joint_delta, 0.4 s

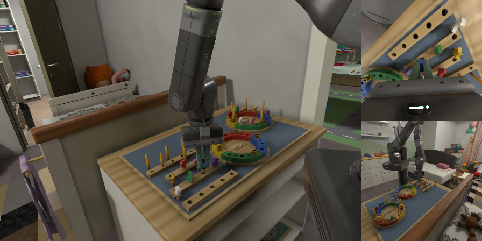R joints -70 60 101 -1 19 46, 267 370 57, 0 0 -100, -42 91 0, 8. Torso joints 421. Base. Camera -276 232 439, 87 32 -39, 31 -95 -9

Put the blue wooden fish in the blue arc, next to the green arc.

R509439517501545425492
